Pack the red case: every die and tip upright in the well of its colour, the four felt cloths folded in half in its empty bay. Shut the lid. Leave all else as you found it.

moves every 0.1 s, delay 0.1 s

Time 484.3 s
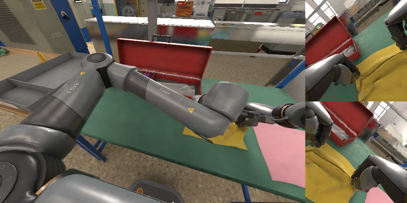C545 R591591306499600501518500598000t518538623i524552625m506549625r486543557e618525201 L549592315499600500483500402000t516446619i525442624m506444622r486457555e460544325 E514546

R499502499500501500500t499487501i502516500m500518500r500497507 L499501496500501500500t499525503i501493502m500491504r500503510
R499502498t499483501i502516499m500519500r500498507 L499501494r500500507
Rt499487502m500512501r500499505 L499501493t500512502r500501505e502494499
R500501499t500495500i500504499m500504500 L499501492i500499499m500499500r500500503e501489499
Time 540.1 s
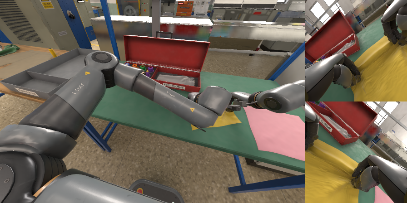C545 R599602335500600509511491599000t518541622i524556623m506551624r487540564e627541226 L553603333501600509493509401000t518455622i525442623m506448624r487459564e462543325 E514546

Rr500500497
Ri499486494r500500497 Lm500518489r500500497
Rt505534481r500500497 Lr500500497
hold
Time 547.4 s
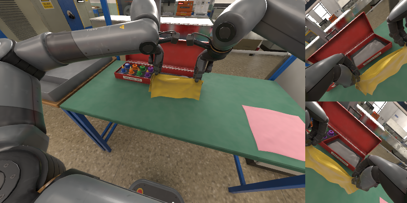C545 R549562344496600492528509596000t517541623i524556623m506551625r486543556e611536270 L506563356497600491471491405000t517455623i524442623m506450624r486457557e413532313 E514546

hold
hold
hold
hold
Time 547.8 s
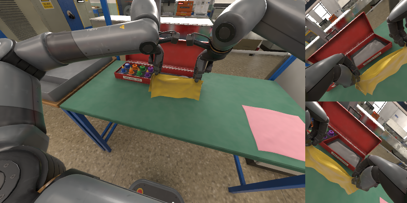C545 R549562344496600492528509596000t517541623i524556623m506551625r486543556e611536270 L506563356497600491471491405000t517455623i524442623m506450624r486457557e413532313 E514546

hold
hold
hold
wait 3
B502500500
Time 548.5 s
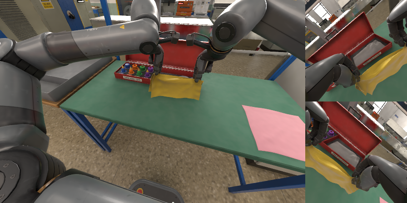C545 R549562344496600492528509596000t517541623i524556623m506551625r486543556e611536270 L506563356497600491471491405000t517455623i524442623m506450624r486457557e413532313 E514546

B511500500
B526500500
B541500500
B548500500
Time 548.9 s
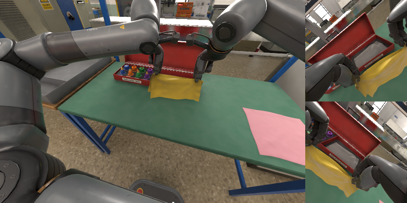C545 R549562344496600492528509596000t517541623i524556623m506551625r486543556e610536268 L506563356497600492471491405000t517455623i524442623m506450624r486457557e412532311 E514546

B545500500
B534500500
B517500500
hold
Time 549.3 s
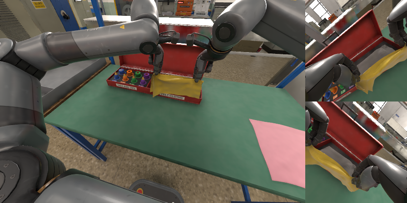C546 R549563344496600491528510596000t517541623i524556623m506551625r486543556e611535268 L506564356497600491472490405000t517455623i524442623m506450624r486457557e413532312 E514546

hold
hold
hold
hold
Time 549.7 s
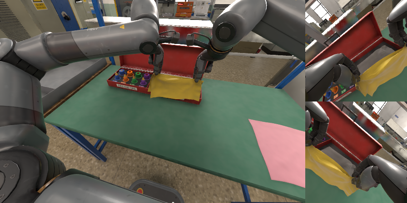C545 R549562344496600492528509596000t517541623i524556623m506551625r486543556e611536270 L506563356497600491471491405000t517455623i524442623m506450624r486457557e413532313 E514546

hold
hold
hold
hold
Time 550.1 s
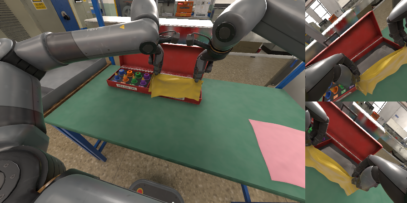C545 R549562344496600492528509596000t517541623i524556623m506551625r486543556e611536270 L506563356497600491471491405000t517455623i524442623m506450624r486457557e413532313 E514546

hold
hold
hold
hold
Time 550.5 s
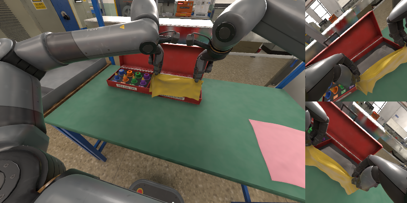C545 R549562344496600492528509596000t517541623i524556623m506551625r486543556e611536270 L506563356497600491471491405000t517455623i524442623m506450624r486457557e413532313 E514546

hold
hold
hold
hold
